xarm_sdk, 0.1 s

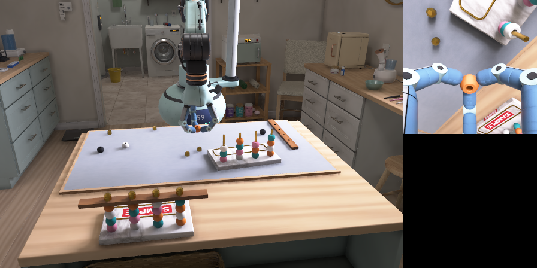R 626 -176 122, 0 -1 -100, 100 -6 0, 19, tips 0 -19 132, 15 9 132, -15 8 132. Base. Camera 1562 -448 516, -88 27 -38, 30 95 -1
arm.set_servo_cartesian([625.9, -175.7, 122.4, 179.7, 0.3, 86.6])
arm.set_gripper_position(115)
arm.move_thumb(0.0, -18.7, 132.1)
arm.move_index(15.1, 8.8, 132.0)
arm.move_middle(-14.7, 8.2, 132.0)
base.move(0.0, 0.0, 0.0)

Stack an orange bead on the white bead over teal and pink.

arm.set_servo_cartesian([647.8, -135.2, 132.4, 179.7, 0.1, 86.6])
arm.set_gripper_position(28)
arm.move_thumb(0.0, -17.3, 130.9)
arm.move_index(12.6, 7.7, 130.9)
arm.move_middle(-12.6, 6.6, 131.0)
base.move(0.0, 0.2, 0.0)
